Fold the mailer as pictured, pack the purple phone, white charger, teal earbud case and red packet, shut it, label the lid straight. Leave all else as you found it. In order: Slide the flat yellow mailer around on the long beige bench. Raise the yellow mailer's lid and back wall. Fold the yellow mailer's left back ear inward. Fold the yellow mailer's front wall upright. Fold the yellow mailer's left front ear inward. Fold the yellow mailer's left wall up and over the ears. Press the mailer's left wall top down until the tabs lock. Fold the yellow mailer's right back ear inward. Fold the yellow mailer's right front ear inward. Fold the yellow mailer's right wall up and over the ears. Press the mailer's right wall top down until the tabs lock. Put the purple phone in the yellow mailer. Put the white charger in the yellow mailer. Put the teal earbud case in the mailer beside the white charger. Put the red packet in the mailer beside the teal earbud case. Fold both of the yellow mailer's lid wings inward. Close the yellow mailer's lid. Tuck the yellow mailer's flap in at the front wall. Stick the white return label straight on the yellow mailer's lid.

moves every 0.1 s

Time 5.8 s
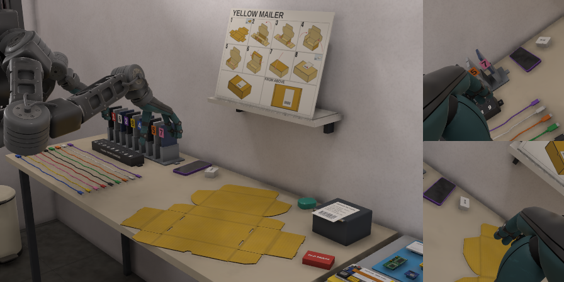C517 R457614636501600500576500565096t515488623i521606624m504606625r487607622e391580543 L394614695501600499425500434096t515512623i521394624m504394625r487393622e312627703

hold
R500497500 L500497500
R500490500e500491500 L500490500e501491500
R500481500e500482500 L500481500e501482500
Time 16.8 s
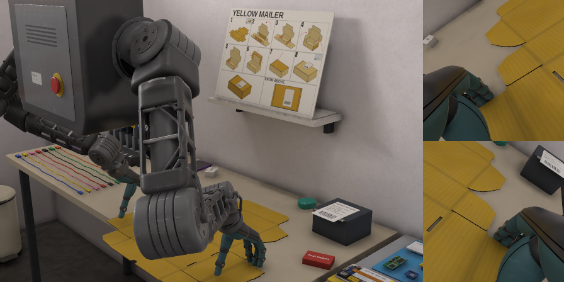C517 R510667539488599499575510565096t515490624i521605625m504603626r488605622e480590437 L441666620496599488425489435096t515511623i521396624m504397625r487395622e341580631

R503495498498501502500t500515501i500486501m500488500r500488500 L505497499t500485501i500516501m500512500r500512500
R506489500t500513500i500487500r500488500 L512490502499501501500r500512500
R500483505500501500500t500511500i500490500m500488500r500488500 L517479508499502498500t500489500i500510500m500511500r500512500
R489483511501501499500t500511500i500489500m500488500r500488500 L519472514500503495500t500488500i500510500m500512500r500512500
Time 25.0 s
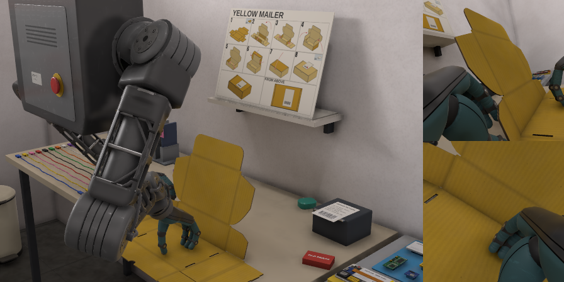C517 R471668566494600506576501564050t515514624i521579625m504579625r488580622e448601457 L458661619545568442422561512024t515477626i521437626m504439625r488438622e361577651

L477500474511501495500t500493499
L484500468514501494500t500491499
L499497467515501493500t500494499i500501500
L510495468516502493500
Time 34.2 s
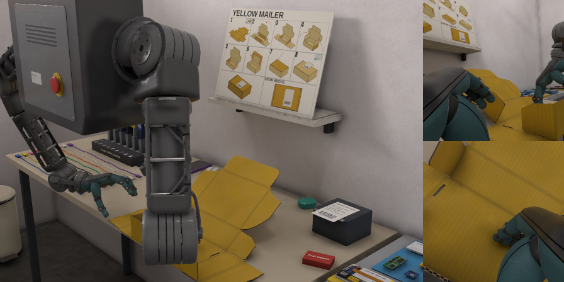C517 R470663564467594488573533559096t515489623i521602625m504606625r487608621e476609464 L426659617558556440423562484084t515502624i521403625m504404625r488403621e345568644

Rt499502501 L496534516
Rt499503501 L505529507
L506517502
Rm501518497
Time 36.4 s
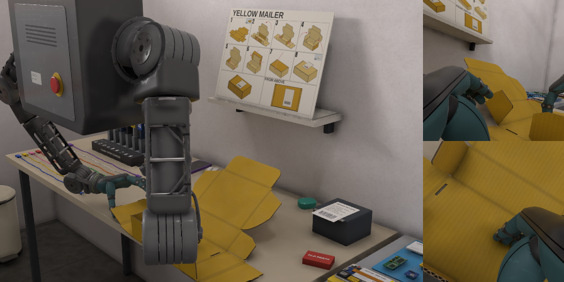C517 R470663565468594488573533560096t516491623i521603625m504607625r487608621e476609464 L437658619553548430418551474096t514515621i521395624m504394625r487394622e349573645

L519491506485498513500t498494501
Rm502515498 L521495505485497514500t499494501
L520496506485497514500t501495501
L519496506485497515500t502495502
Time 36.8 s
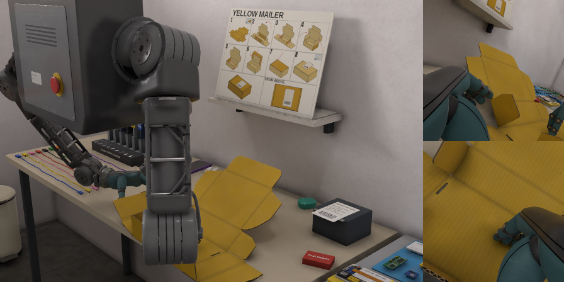C517 R470663565468594488573533560096t516491623i521603625m504608625r487608621e476609464 L445655620546542422411528463096t512510622i521394624m504394625r487393622e351571648

L520498507485497515500
Rm501514498 L522499506486498515500t503498501
L523500506486498515500t503499500
L524501506486498516500t504499500
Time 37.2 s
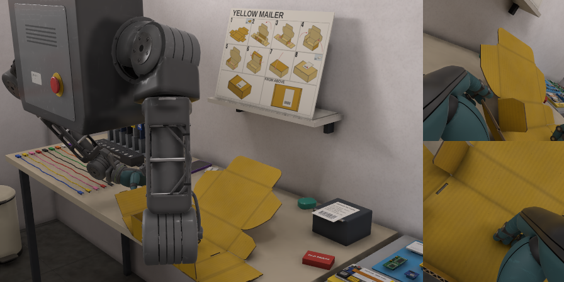C517 R470663565468594488573533560096t516491623i521603625m504607625r487608621e476609464 L453655622540535415409501458096t513510623i521394624m504394625r487393622e355571651

Rm501514499 L525502506486498517500
L527503505487498517500t504499501
Rt499502500m502513499 L527503505488498516500
L525503500489495515500
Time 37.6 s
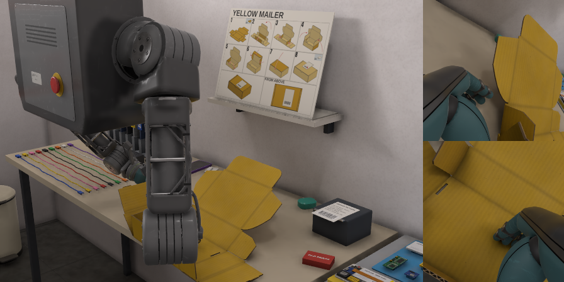C517 R470663565468594488573533560096t516491623i521603625m504607625r487608621e476609464 L464656624534529411413473458096t515511623i521394624m504394625r487393622e363572655

Rt498501500 L523501495490492514500
L520500489493494511500t502497500
L519499485496500507500t502498500
L517498482498508504500
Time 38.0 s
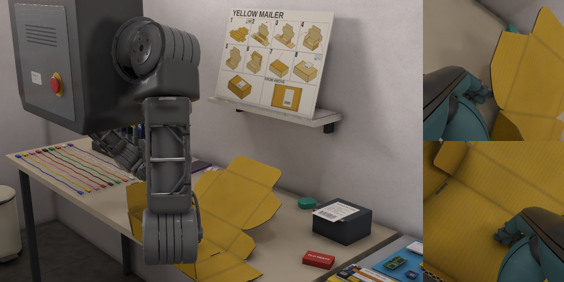C517 R470663565468594488573533560096t515491622i521603625m504607625r487608621e477609464 L472656619534526410420458458096t517510623i521394624m504394625r487393622e369572658

L513497480499514502500t500490503i500505501m500507500r500506500
L504497481500513501500t498487503i500507502m500502501r500507500
Rm501514498 L495496480499509501500t499474502i500510503m500506501r500506500
Rt499502501 L485495480499505501500t500465498i499515503m500508501
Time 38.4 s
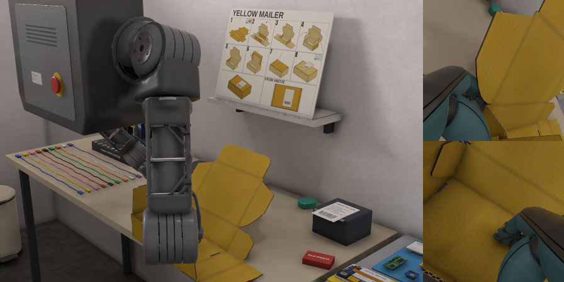C517 R470663565468594488573533560096t515490622i521604625m504606626r487608621e476609464 L472654611519525405415456471074t516491626i521403627m504400626r487400622e377571661

L481493480499501501500t501467496i499516503m500510500
L483494480500497502500t501473493i500514501m500511499r500503500
L488495480500493502500t500481493i500514498m500513498r500509500
Rt500503501 L497497480502488500500t499497498i500509498m500508499
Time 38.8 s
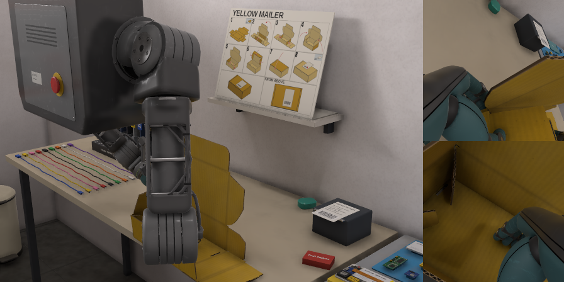C517 R470663565468594488573533560096t514488622i521604625m503606626r487608621e476609464 L467651606524526406418455466038t516465620i521414627m504409625r487405621e371568660

L505500479505484499500t499515503i500502498m500506500r500508500
Rt501504501 L508505478509486497500t499525504m500505500r500508500
Rt502504501m504515497 L509510479512490496500t499526504i500499499r500507500
L504510487510495497500t497520501m500504500r500507500
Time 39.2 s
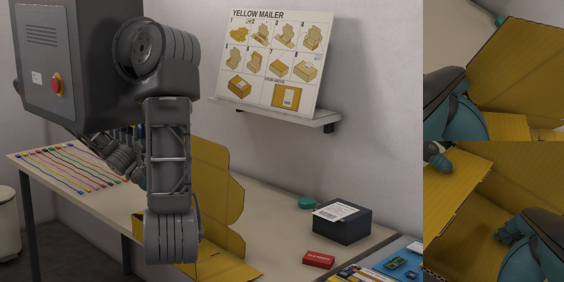C517 R470663565467594488573533560096t515490623i521604625m504607625r487608621e477609464 L471653601541536416423464448061t518490624i521415626m504413625r487411621e362575652

Lt496512500r500507500
L498503499t496507500
Lt497501500m500501500r500503501
Rm502514498 Lt498491500i500503500m500501500
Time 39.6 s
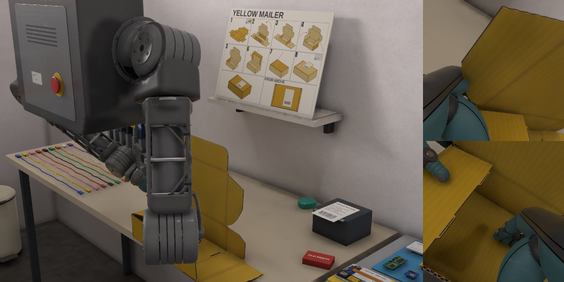C517 R470663565467594488573533559096t516491623i521604625m504607625r487608621e477609464 L471654601542537417423466446068t517498624i521415626m504415625r488412622e360578650

R497511497t500504502i500498500m501507499r500497500 Lt499483500i500507500m500503500r500502500
R495500496498498504500t499506502i500488501m500490501r500487500 Lt499476498i500510499m500505499
R493483495499497504500t499506502m500487501r500487500 Lt499481498i500507499
R492474498502493501500t499503501i500492499r500487500 Lt498489499i500506500m500507500
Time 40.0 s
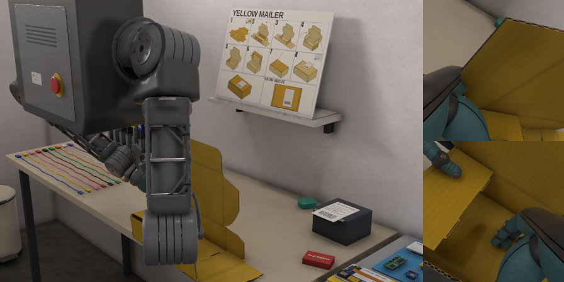C517 R468659563466593487571535561084t515495625i521592626m505597626r488595621e477609463 L470654600541537417423465446044t519479624i521423625m504418625r488413621e360578650

R493474503505489497500i500493499m499489500r500489500e511498498 Lt497496500i500504500m500506500
R493481506507485494500t500501500i500501500m499498500r500497500 Lt497499500i500502500m500506500
R492484507508483493500t501517502i500495501m500497500r500499500 Lt497500500
R492486507509483493500t500506500i500496500m500495500r500497500 Lt497500500
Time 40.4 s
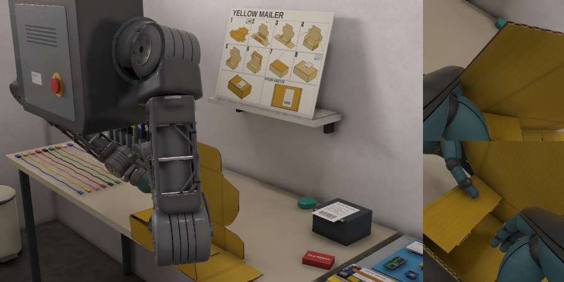C517 R466652566475596489561525575077t515499625i521589626m504591626r488589621e481608462 L470654600541537417423465446042t518481624i521425625m504421625r488414621e360578650

R492487507509483492500t500507499i500498499m500495500 Lt497500500
R493486506510483492500t500504498i500499499m500495499 Lt497500500
R492486507509483492500t500501500i500499500m500498500 Lt497500500i500499500
R492490507507483492500t500514500i500489500m500493500
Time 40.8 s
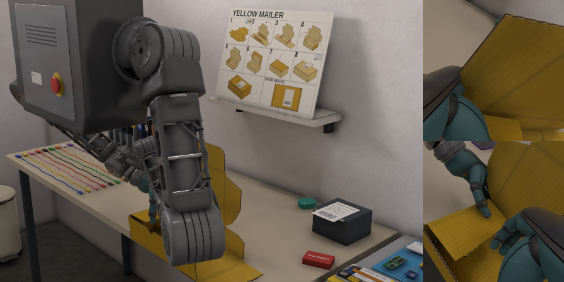C517 R463646569489599498541507591063t515506625i521584625m504585625r488585621e486607461 L470654600541537417423465446045t518483625i521425625m504422625r488414621e360578650

R491495510505483491500t500502500i500499500m500499500 Lt497499500m500502500
R490500511503483490500t500512499i500495500m500497500
R489501511502483490500t500496499i500505500m500503500 Lt497499500
R489500511502483490500m500502500
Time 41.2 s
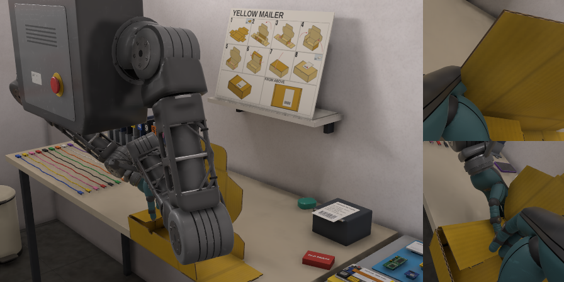C517 R460645574504600501518499598054t515513624i521582626m504583625r488585621e490608465 L470654600541537417423465446046t518484625i521424625m504421625r488414621e360578650

R489500511503483490500t500494500
R490500511503483490500
R490501510503483490500
R490501510502483490500e512503516
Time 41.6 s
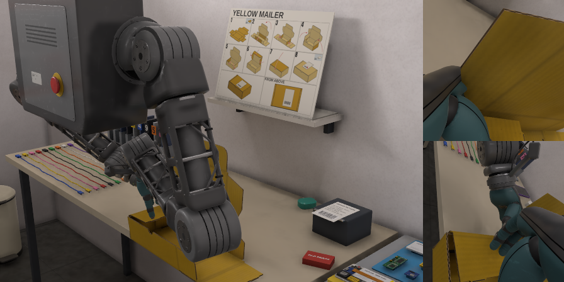C517 R457645578517598507494494600060t515509624i521584626m504584625r488585621e493609471 L470654600541537417423465446047t518485625i521424625m504422625r488414621e360578650

R489501510502483490500
R490500510502483490500
R489500510502483490500
R490500510503483490500
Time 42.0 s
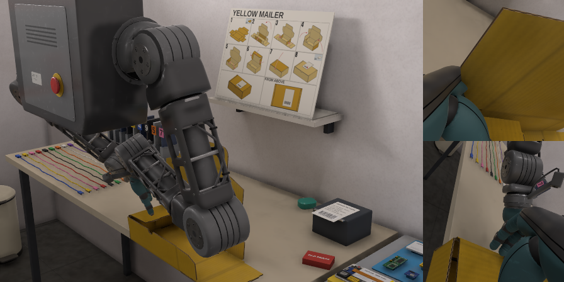C517 R453645583529595514470495595060t515509624i521584626m504584625r488585621e497610477 L470654600541537417423465446047t518485625i521424625m504422625r488414621e360578650

R490501510503483490500
R490501510502483490500
R490501510502483490500
R493504511502485491500
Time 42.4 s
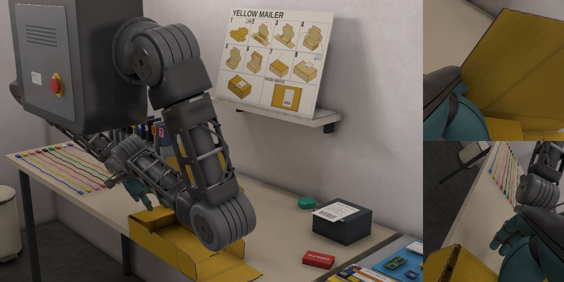C517 R449645588538589525448498585060t515509624i521584626m504584625r488585621e500611484 L470654600541537417423465446047t518485625i521424625m504422625r488414621e360578650

R497510511502487493500t500503500i500498500m500498500r500498500
R502519512501492496500t500506500i500495500m500495500r500495500
R508528513501496498500t500508500i500493500m500493500r500493500
R510532512t500511500i500488500m500488500r500488500e505498507
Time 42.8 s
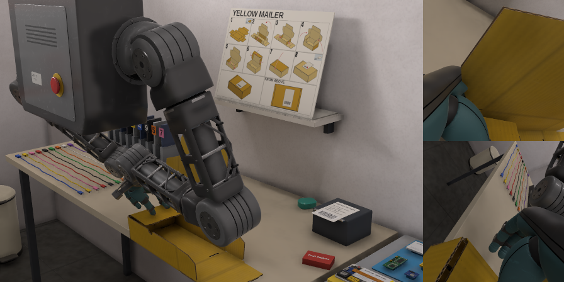C517 R451653593540586530439500580049t514514624i521578626m504578625r488579621e503610489 L470654600541537417423465446046t516484625i521424625m504422625r488414621e360578650

R511532511500500500500t501506500i500497500m500499500r500495500 Lt498501500i500497501m500499500r500504500
R510528509t502516498i500493499m500497499r500495500 Lt500508500i500490501m500492500r500500501
R509524508i500495499m500498499r500497500 Li500491500m500491500r500499500
R505516506t501506499i500497499r500496500
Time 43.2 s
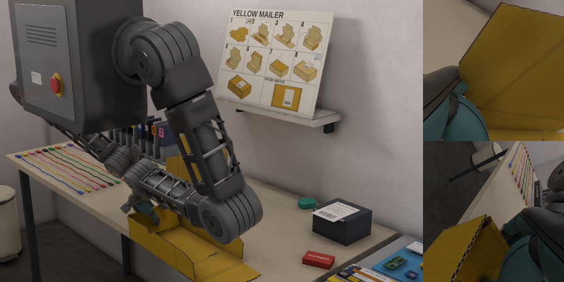C517 R455663596540587530440501580029t515527623i521570625m504573625r488571621e504610491 L470655600541537417423465446060t515490625i521415626m504414625r488415622e360578650

R503509504t500502500i500498500m500497500r500495500 Lm500499500
R501504502t500503500i500498500m500497500
R501502501t501505499i500497500
R501501501t501507499i500496500m500497500r500498500 Lm500501500
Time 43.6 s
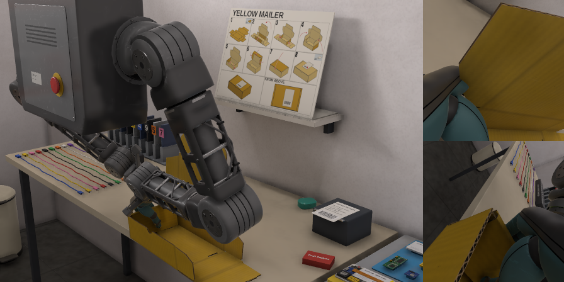C517 R455665597540587530440500580025t515528623i521567625m504570624r488567621e504610491 L470654600541537417423465446062t515491625i521415625m504414625r488414621e360578650

Rt501508499i500496500m500497500r500498500
Rt501508498i500496499m500496499r500498500
Rt501509498i500495499m500496500r500497500
Rt501511497i500494498m500496499r500498499
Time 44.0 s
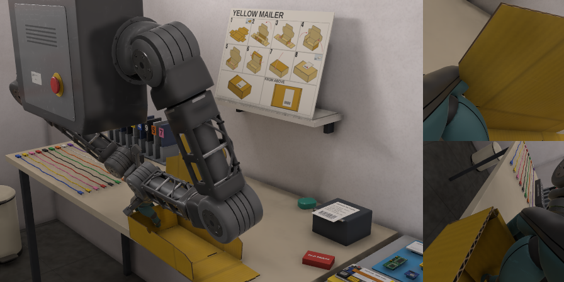C517 R456665597540587530440500580019t515531623i521565625m504566624r488566622e504610491 L470654600541537417423465446062t515491625i521415625m504415625r488414621e360578650

Rt501512497i500493498r500497499
Rt501513496i499492498m500496499
Rt501514496
Rt502515495i499491498
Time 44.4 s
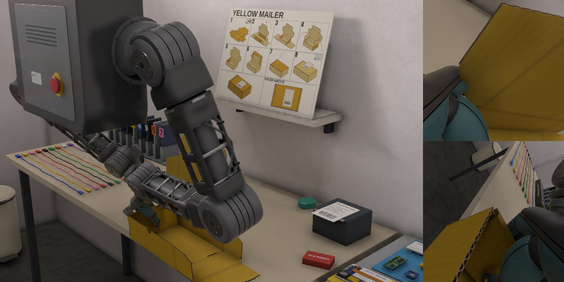C517 R455665597540587530440500580017t515532623i520564625m504565624r487565621e504610491 L470654600541537417423465446062t515491625i521415625m504415625r488414621e360578650

Rt502517495i500490498m500495499 L501499500500500501500
R500497500t502518494i500489497 L502497504498501502500
R500495500t502519493i500488496m501494498r500497499 L502496507497502503500
Rt502520493i500487496m501493498 L502498508
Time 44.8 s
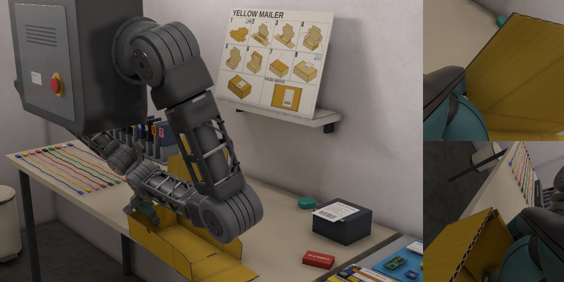C517 R455663597540587530439500580014t515534623i521563625m504564624r487564621e504610491 L471653602539536415423462449062t515491625i521415625m504415625r488414621e363575653

L500500504500501502500
Rt502520493i499487496m500493498r501497500
Rt502521492i499486495m500493498
R500503500t502521491i499485495m500493497r500497499
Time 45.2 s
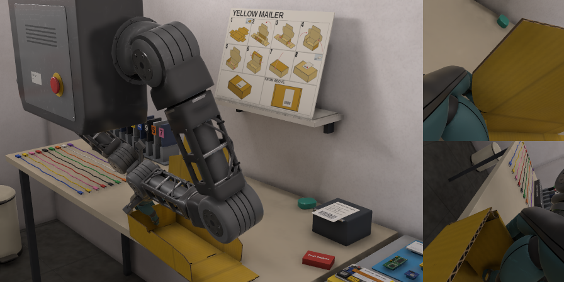C517 R455663597540587530440500580007t516539622i521560624m504561624r488562621e504610491 L471653602538537415423461449062t515491625i521414625m504415625r488414621e365574655

R500505500t502520492m500493498r500497499
Rt501515494i499489496r500499500
Ri499489496
R500500500t501516494
Rm500495498r500499500
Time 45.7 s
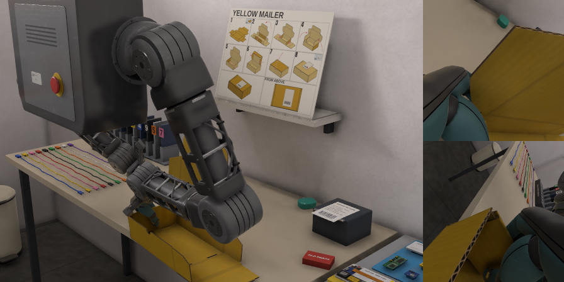C517 R455665597540587530440500580004t515539622i520559624m504559624r488560621e504610491 L471653602538537415423461449062t515491625i521414625m504415625r488414621e365574655

hold
hold
L500500499
L500500498
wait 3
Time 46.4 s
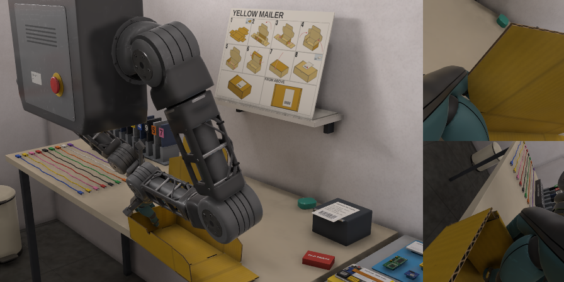C517 R455665597540587530440500580004t515540622i520559624m504559624r488560621e504610491 L471653602538537415423461449062t515491625i521414625m504415625r488414621e364574654

Rt501514495i500489497r500499500 L501506500504500494500
Rt501510497i500491498 L500512499508501489500
Rt500508497i500493498m501496499 L498516498510500487500
Rt500507497i500494498m500497499 L499514500510500488500
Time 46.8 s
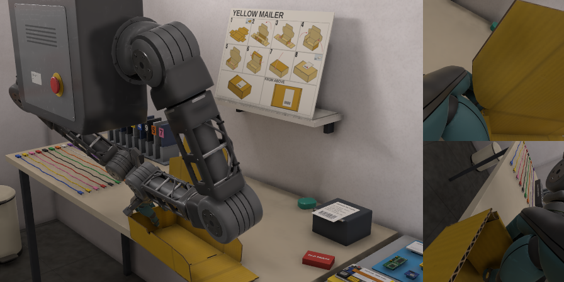C517 R455665597540587530440500580005t515539623i521558625m504559624r488559621e504610491 L471657601542539418419475447063t519493625i521414625m504415625r488414621e359581646

Rt500506498i500495498m500498499 L499515501510500489500t496499500
R500500500t500506498i500496498 L499516499509500490500
Rt499506498i500497499m500499500 L498515498506499493500t488495500
Rt499505498i500498499 L497513497504499496500t482493501
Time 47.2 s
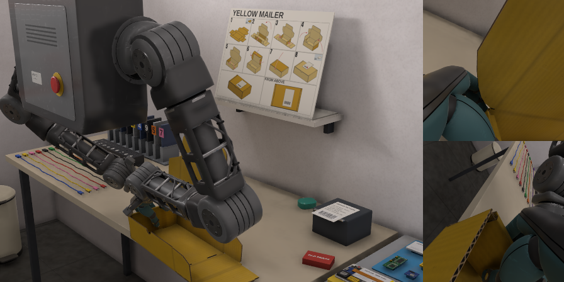C517 R455665597540587530440500580006t516537623i521558624m504558624r488559621e504610491 L472659603547541422417489445067t536497623i521414625m504415625r488414621e356587638

Ri500498500 Lt477493501
Rt499506498 L498511497t475493501
Rt498505499i500498500r500501500 Lt472492501
Rt498506498 L498512497503500497500t470492500
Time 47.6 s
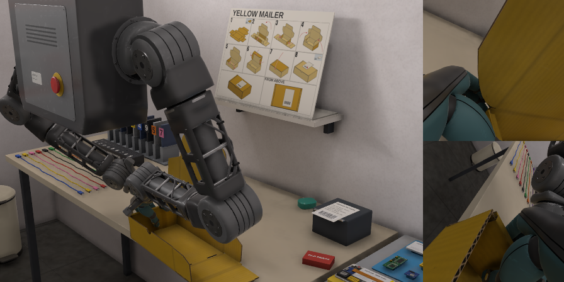C517 R455665597540587530440500580006t516537623i521558625m504558624r488559621e504610491 L472659603547541422417490445065t536495623i521414625m504415625r488414621e355587637

Rt498507498i500497499 L498513498504500495500t468491500
L498515498504500495500t468491500
Rt498506498 Lt467491500
Rt498505499i500499500r500501500
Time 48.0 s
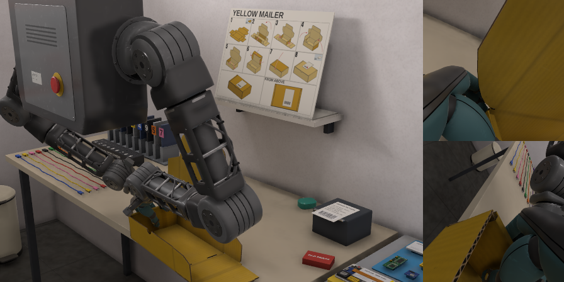C517 R455665597540587530440500580006t516537624i521558625m504558624r488560621e504610491 L472659603548541422417492445066t536495623i521414625m504415625r488414621e355588636

Ri500498500 Lt465490500
Rt498506498 L497515498504500496500t465489500
Ri500497499 Lt464488500
Rm500498500
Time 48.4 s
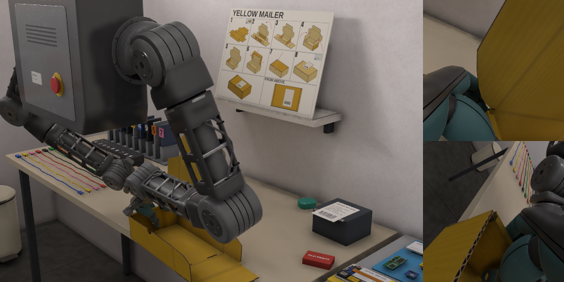C517 R455665597540587530440500580006t516537624i521558625m504558624r488561621e504610491 L472659603548541422417492445066t536495623i521414625m504415625r488414621e355588636

Rt498509497i500496499 L498514498502500497500t462494499i500493500m500493500r500492500
Rt500519492i499490496m501495498r500499500 L499507498498500502500t462500499i500489500m500489500r500489500
Rt500519493 L500500499494500508500t461502499
Rt500505498i500497499m500498499 L500493500492500511500t464501498
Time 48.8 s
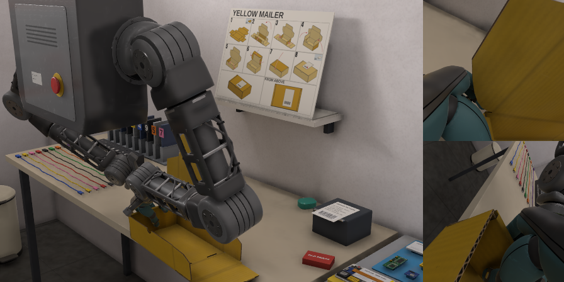C517 R455665597540587530440500580004t516539623i521558625m504559625r488560621e504610491 L472657602544540420419479445081t518500625i521404625m504404626r488404621e357584642

Rt500497501i500501500m499501500r500502500 L498489504491500511500t468499496
Rt500494501i500503500m499502500r500504500 L491487515493500508500t477499496
Rt500493501i500504500m500504500r500505500 L483486529495500505500t485500496
Rt500482500i500515499m500515499r500514500 L474488541t492501498
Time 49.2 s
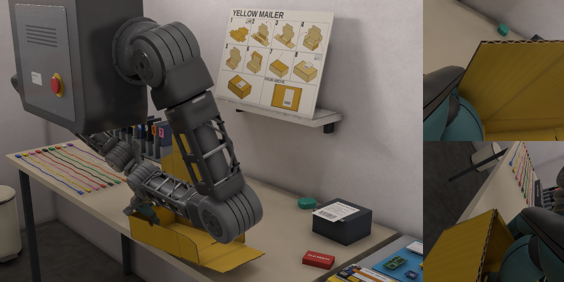C517 R455664597540587530439500580017t516532624i521564626m503565626r488568622e504610491 L468652609540537416422465447081t496499622i521404625m504404625r488404621e361573653

Rt500483500i500518499m501515498r500513500 L471489545t495501498
Ri500513500r500512500 L481493530t513503502
Ri500504500m500504500r500505500 L492497512t518504503
Ri500499500m500499501r500499500 Lt516502503
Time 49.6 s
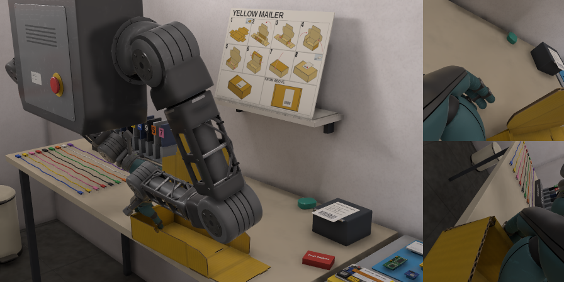C517 R456664597540587530440500580047t515517624i521579625m504579625r488580622e504610491 L461650619540538416422466448084t507503624i521404625m504404625r488403621e357564656

Lt511501501
hold
Lt503500500
R499498499 L499500500501501500500t501495500i500506500m500506500r500506500
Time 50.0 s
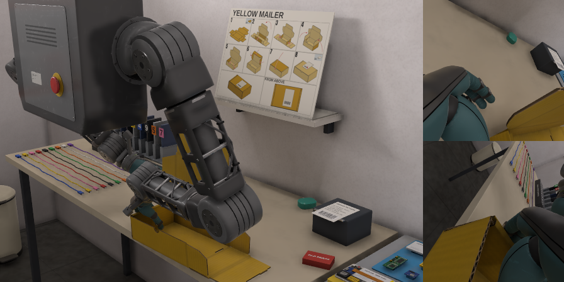C517 R455665597540587530440500580046t516516624i521578625m504577625r488578622e504610491 L461650619539538416422466448084t515503624i521404625m504404625r488404621e357564656

R495484494 L494499498506503497500t500488500i500512500m500512500r500512500
R490468489 L488497496512506493500t500488500i500511500m500512500r500511500
R488459485 L483496494516508491500t500492500i500504500m500502499r500505500
R490458482t499506500i500495500m500494500r500494500 L482496493517509490500t500497500i500502500m500502500r500502500
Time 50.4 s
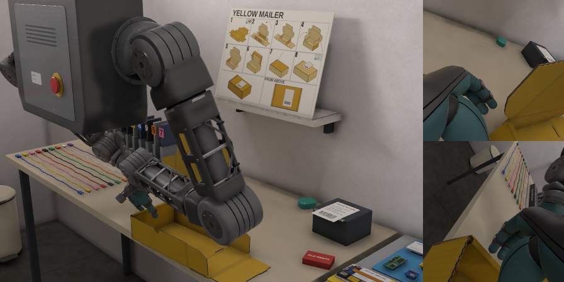C517 R452652593540587530440500580045t515517624i521578625m504577625r488578622e504610489 L456649618537548420415482450061t515490624i521415625m504414625r488415621e353562654

R499460476500500501500t499512500i500488500m500488500r500488500e510494485 L483496494516509490500t501492500i500506500m500503500
R510465468501499502500t500511500i500489500m500488500r500488500e520488474 L483496494516508490500t501483498i500511499m500508499
R525478462503498506500t500510500i500489500m500495500e535475456 L483496494517508490500t500501500i500499500m500501500
R537492461506497511500t500503500i500496500m500495500r500495500e543461443 L483496492517509490500i500496500e485493490
